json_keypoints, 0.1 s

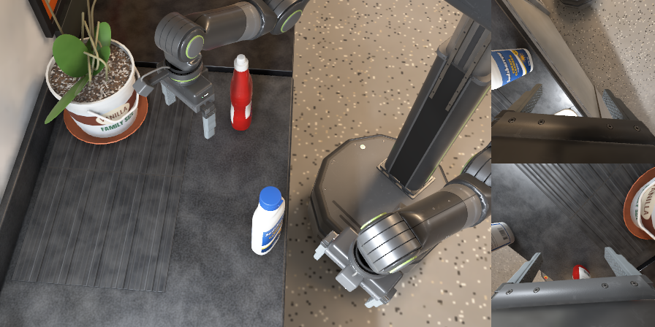R 647 -223 187, 5 4 -100, 7 -100 -4, 110. L 643 217 171, 3 -12 -99, -10 99 -12, 107. Camera 953 305 1037, -33 -37 -87, -76 65 0
{"right": {"points": [641.1, -227.7, 306.6, 642.5, -157.9, 189.3, 651.3, -287.5, 184.4]}, "left": {"points": [639.6, 231.2, 289.7, 636.4, 279.2, 162.7, 649.3, 153.9, 178.5]}}

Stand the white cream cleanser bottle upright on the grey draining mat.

{"right": {"points": [639.5, -219.9, 310.8, 643.2, -145.2, 196.6, 660.3, -273.7, 187.1]}, "left": {"points": [638.2, 232.0, 277.7, 631.6, 257.6, 147.3, 655.0, 148.6, 175.4]}}
